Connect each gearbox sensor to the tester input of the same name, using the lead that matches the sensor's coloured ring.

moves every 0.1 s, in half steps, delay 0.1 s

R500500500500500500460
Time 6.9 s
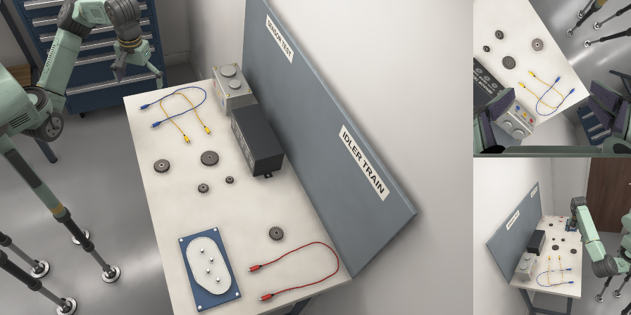C555 R428693451500600500404500529120e370675505

R503500501501498494460
R507500503503494486460
R512500507503488476460
R517500508502486470460
R521500510501484466460
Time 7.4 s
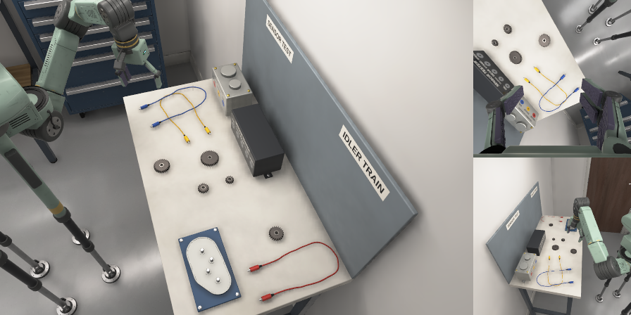C555 R431693452515599502404514522089e365675507

R525502512501482466460
R529504514501480466460
R534508516500478467460e491528523
R541514518496476469466e505540526
R549522520491476472500
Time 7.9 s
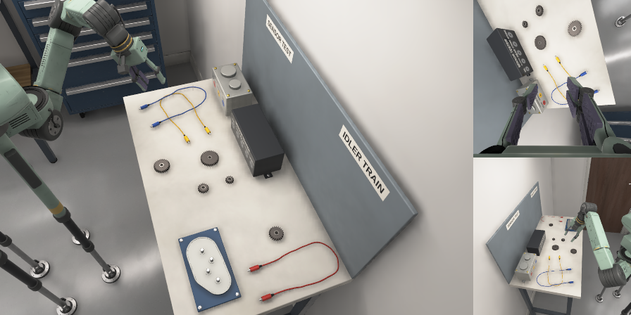C555 R439694456543590507410543504043e360681512

R553536522489474476500e509544525
R557554525486470478500e522556526
R559576523486470486500e521554524
R553590522486472490500e512546518
R545598518486476493500
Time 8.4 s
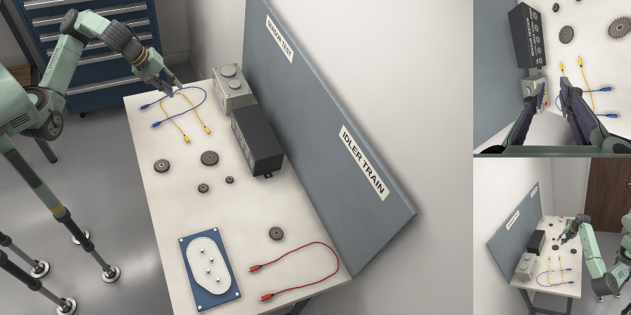C555 R454710462555583510420556476028e364693518

R538604518487478494500
R532610515488480496500
R527612511489482498500
R520602508491486497500
R514586507493490497500
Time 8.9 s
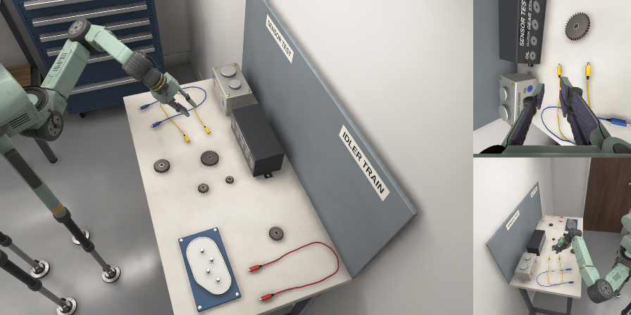C555 R462738465556582511429555457028e366705522

R508566504494492499500e504538509
R505548504496494501500e504530507
R504528502
R501512502
hold
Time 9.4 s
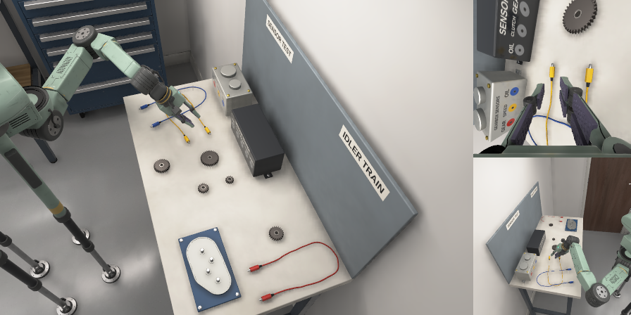C555 R464749466556582511431554452028e367711523

hold
R502500499
R511504502496500508500
R521510506491500516500
R529518507489500524500
R533522507488502529500
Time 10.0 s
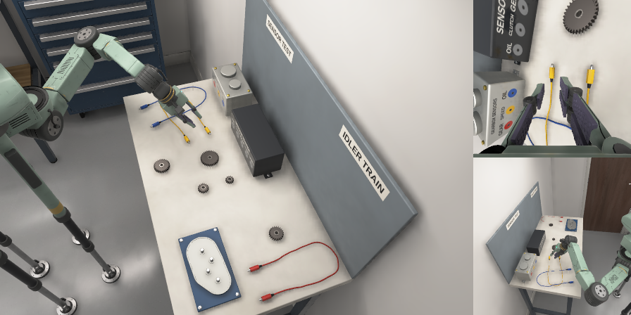C555 R466750467550586507427547450028e371712522

R533522507486502533500
R528522506485500532500
R522524504485500532500
R518526505485502532500
R512528504487502530500
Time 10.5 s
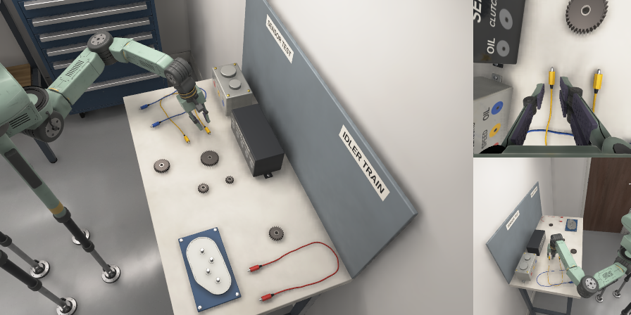C555 R474757468522597495417516447028e385715516

R508528502489500527500
R504526499
R503524501499500506500
hold
hold
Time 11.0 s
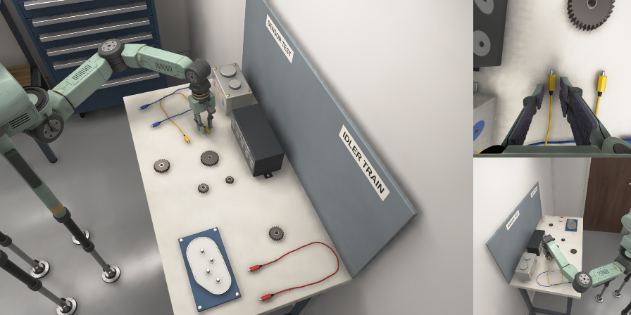C555 R475763468507599488415500447028e390717513

hold
R498504501499500498472
hold
R501504502
hold
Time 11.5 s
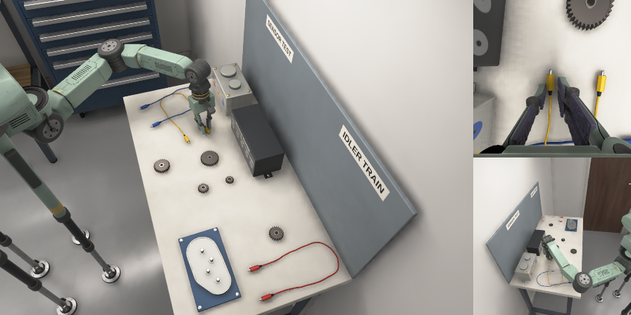C555 R475763468507599488415499447014e390718513

hold
hold
hold
hold
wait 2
R501488502502496496500
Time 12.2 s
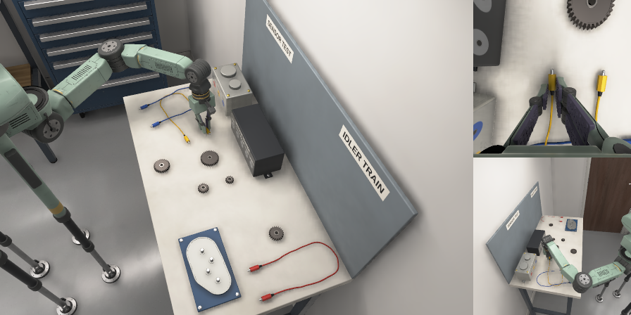C555 R475763468507599488415499447013e390718513

R499474503504492492500
R496466505506484484500
R494472506507478478500
R494478506508474476500
R496482508506472477500
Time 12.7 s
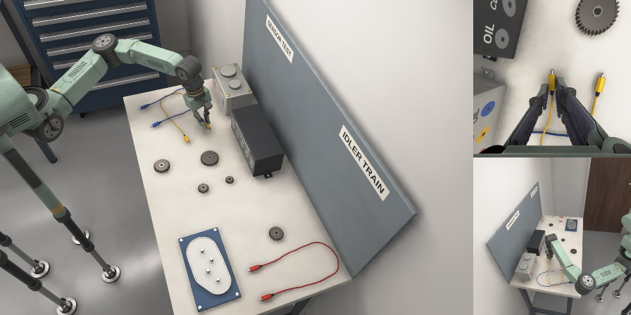C555 R474757470523597496425514435013e383713516

R495482511506472477500
R494482513503474476500
R493484514503474476500
R492486517501472476500e467502515
R493488522499470477500
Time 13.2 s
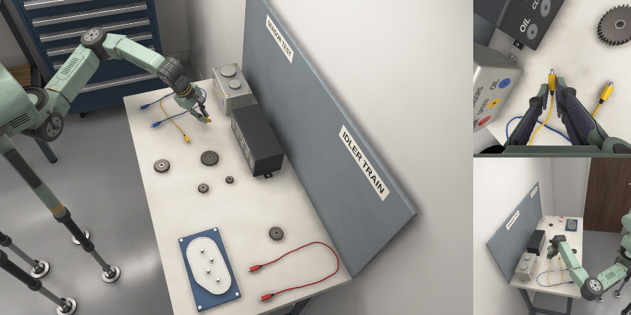C555 R473752473543590507449531420013e374710521

R492490527497470478500
R493490529497470481500
R492490532493470483500
R493494536490470485500
R492496542488468486500
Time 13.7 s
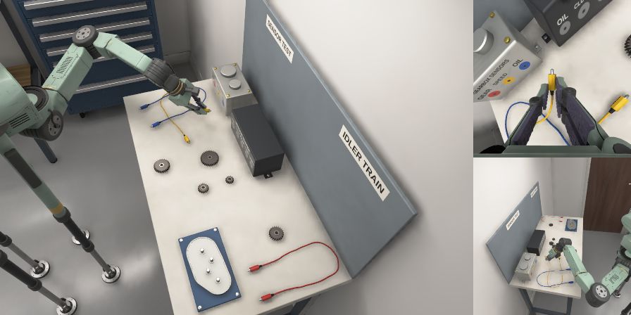C555 R471750481555582517479533408013e365712524

R493498543486466490500
R493500543486468493500
R493502543486468493500
R491504544486468493500
R493506543483466492500
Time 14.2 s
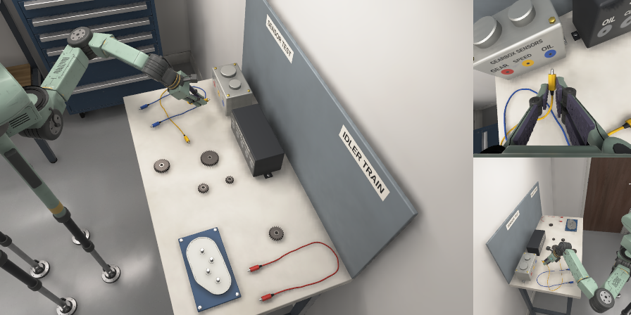C555 R469750493555580522510521403013e359715526

R494508538483468492500
R494508530486472493500
R496506522489478495500
R498504516492484496500
R499504510495488496500
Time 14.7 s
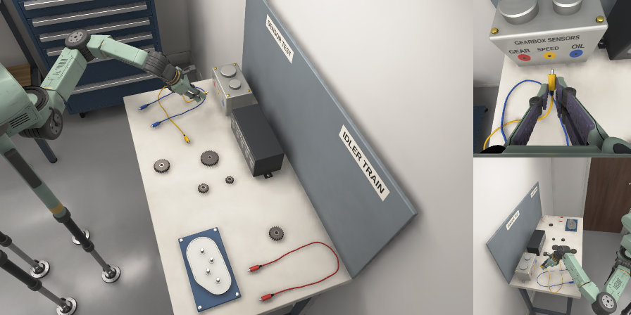C555 R467751500554580525533508406013e356719527

R499502506496494498500
hold
hold
hold
R506502501497500509500
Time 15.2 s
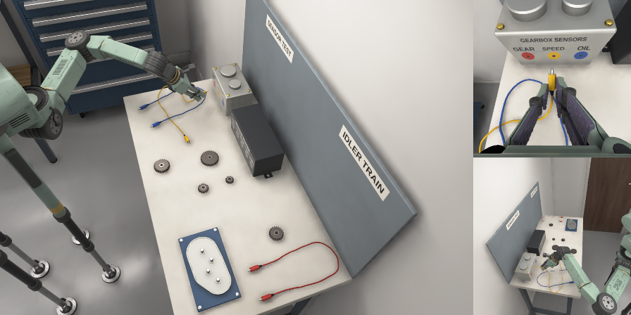C555 R467752501555580525535506407013e356719527

R511504502492500517500
R518506505487502528500
R521508506485502532500
R522506507484500534500
R523504509484500534500
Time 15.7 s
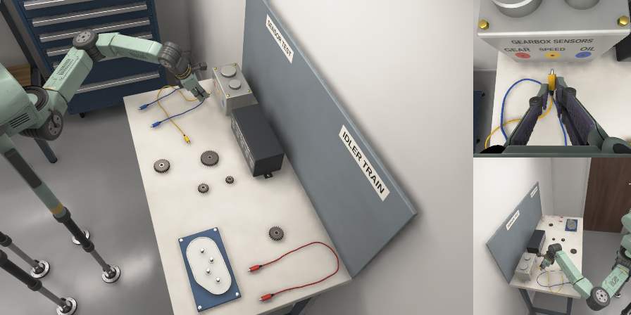C555 R472753502534593515533503406013e368716524

R523502509483500533500
R523500506486502529500
R522500507491500518500
R522500507
R520500508501500502500
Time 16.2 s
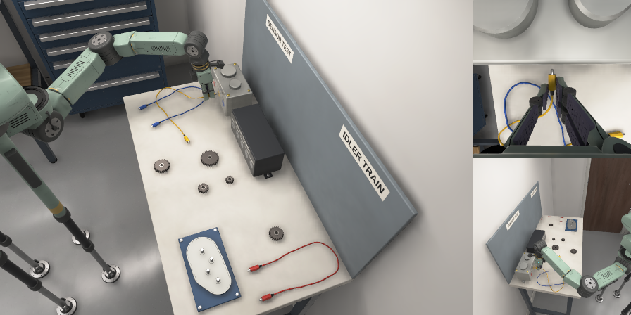C555 R478754504513599504533500406013e383713517

R519498507
R519500507
R521500506
R519500507
R518500505
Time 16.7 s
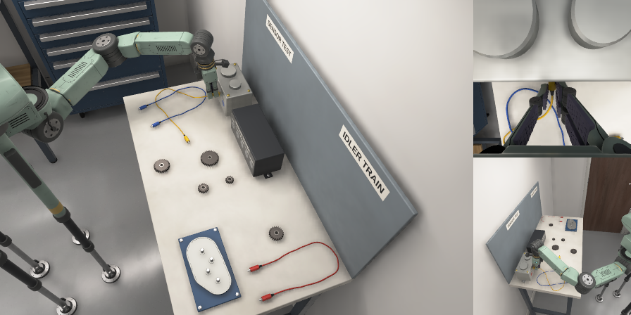C555 R481753505511599505532501405013e387713514

hold
hold
R509500503
R504500502
R500500500
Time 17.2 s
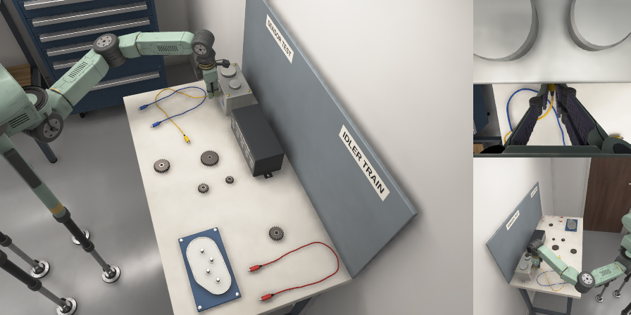C555 R481753505511599505532501405013e387713515

R497500499
hold
R499500498499500498500
hold
hold
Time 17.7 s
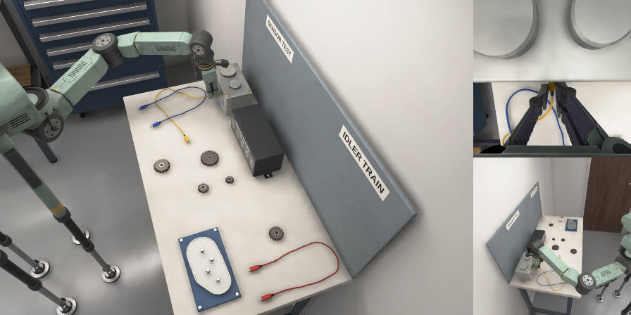C555 R481753505514599505532500405013e385713515

R499500498498500501510
R500500500498500501517
hold
hold
hold
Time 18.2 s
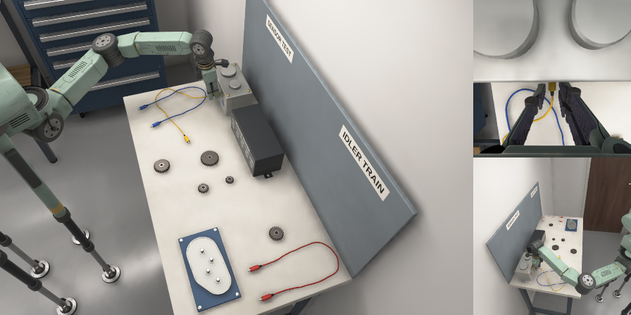C555 R481753505513599504532500405030e385713515

R500498500502500499500
R494488494502504496500
R486478490504510492500
R479476487510518486500
R480482484515524483497
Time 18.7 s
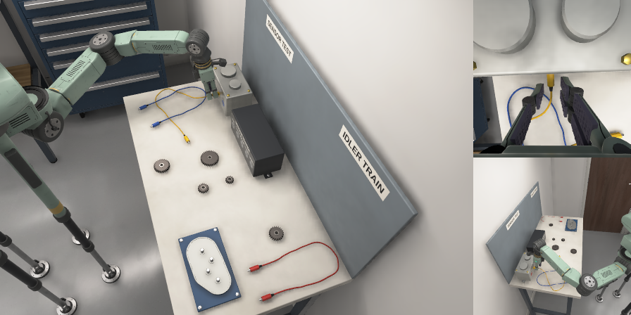C555 R478750503519598507526502403030e381712518

R481486482518528481497
R480486477518530481500
R477486472518528481500e451506520
R475488469518528481500e454510518
R474490464519530485500
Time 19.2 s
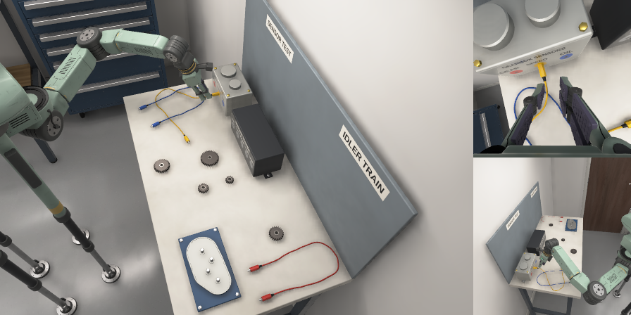C555 R472746497539590516502516401027e368712523

R472492461520530487500
R468492456519530489500
R464494449521532491500
R461496442518534495500
R462498439518534498500
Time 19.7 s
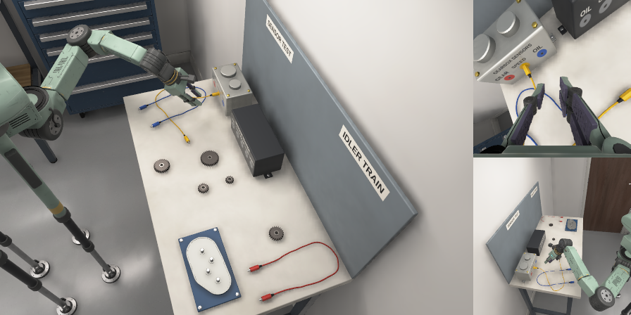C555 R464744485553583519477535409027e359711525

R461500437517536503500
R460504436514536507500
R459506434514536507500
R459508434513536506500
R460510436513536506500
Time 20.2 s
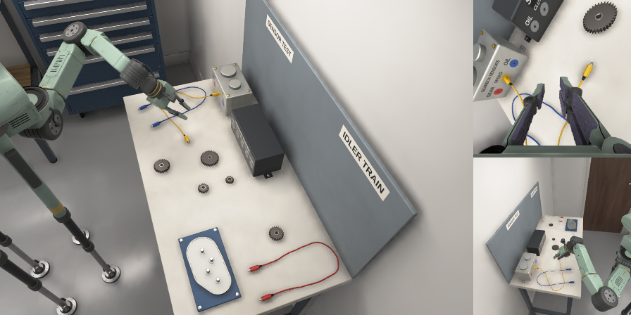C555 R453745467555582513448546428027e358708525

R464512442513534506500
R471512452512530504500e509502499
R476512463509526503500
R485510477507518503500
R490506485504512502500
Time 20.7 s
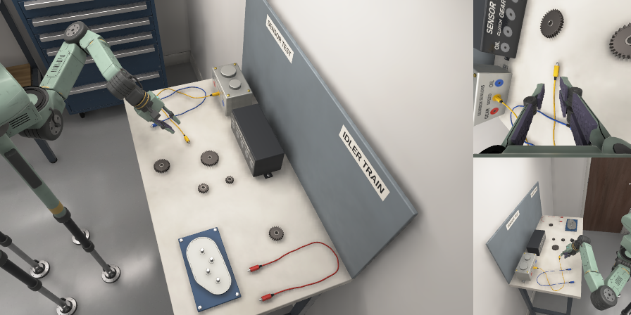C555 R445748456555583508431551448027e360708524

R494504492503506501500
hold
hold
hold
R511504502497500509500
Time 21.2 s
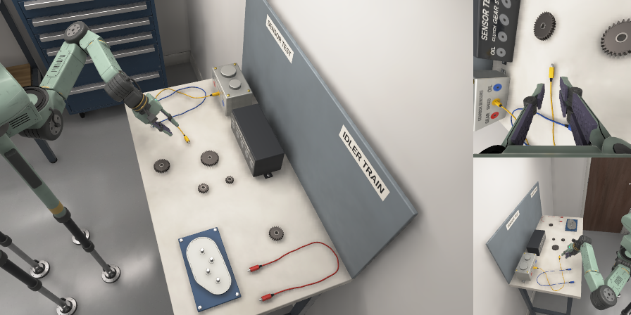C555 R445749455555583507430551451027e360708524

R524510503492502517500
R531516503489502524500
R532520505488502529500
R529522504489502531500
R527524504489502531500
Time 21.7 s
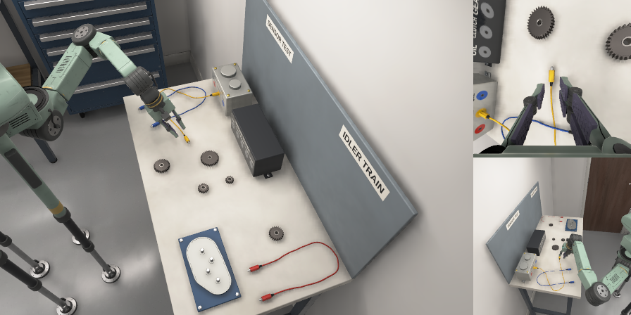C555 R452753456535594499420530448027e369710522

R521524503489500531500
R517526503489500531500
R512528504490502528500
R508528502489502524500
R506524501494500513500
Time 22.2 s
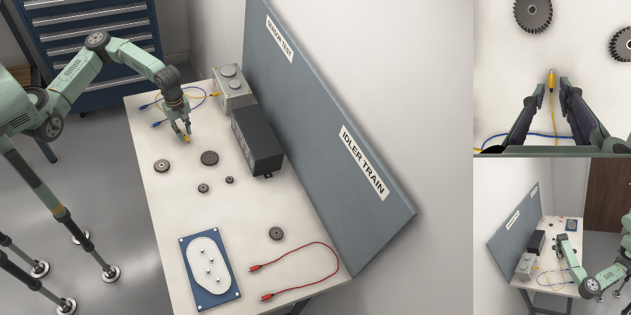C555 R456760457509599489415502448027e380714518

R500520500
R500512500500500500500
hold
hold
R500500500500500500473
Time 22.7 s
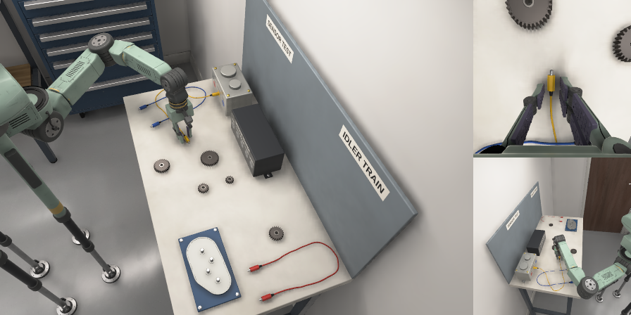C555 R456763457507599488415500448027e381715518

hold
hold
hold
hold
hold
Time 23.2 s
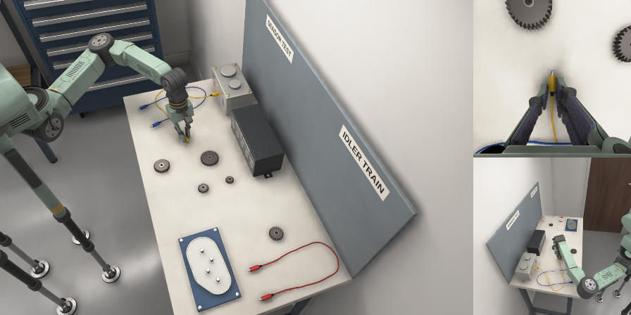C555 R456763457507599488415500448013e381715518

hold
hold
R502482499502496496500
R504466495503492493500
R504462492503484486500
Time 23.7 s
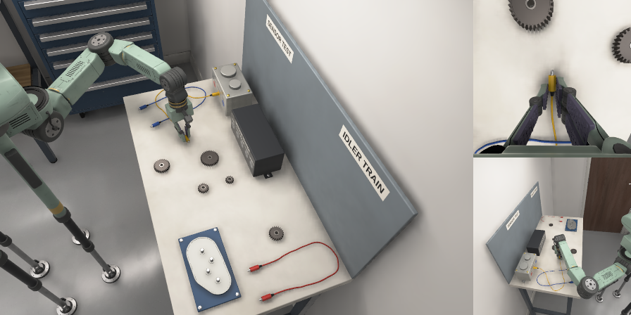C555 R457759456510599489416502445013e380713518

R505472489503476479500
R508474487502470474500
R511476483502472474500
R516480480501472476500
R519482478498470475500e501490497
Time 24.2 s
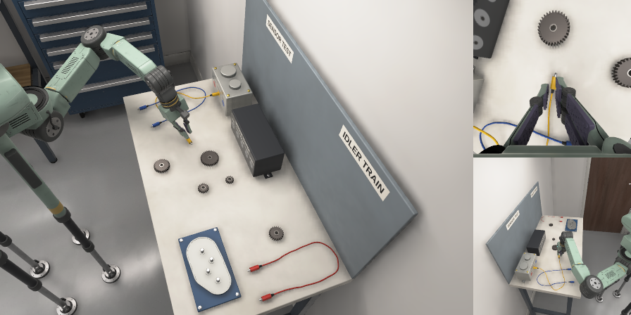C555 R459753453532595496434519427005e376707518

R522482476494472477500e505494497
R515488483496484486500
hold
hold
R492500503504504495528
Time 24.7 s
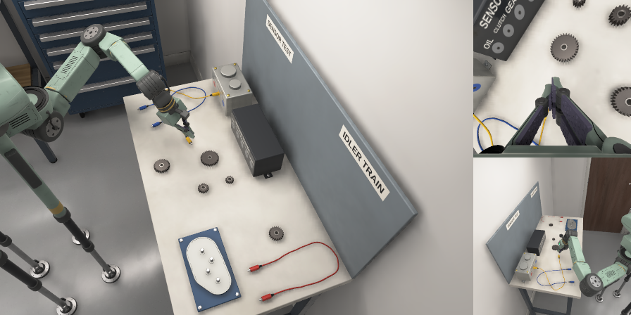C555 R462750449542591499446524419000e377706518

R483500504509508489500
R473498506513512484500
R463496510517516482500
R457494514520520487500
R454492514521522491500
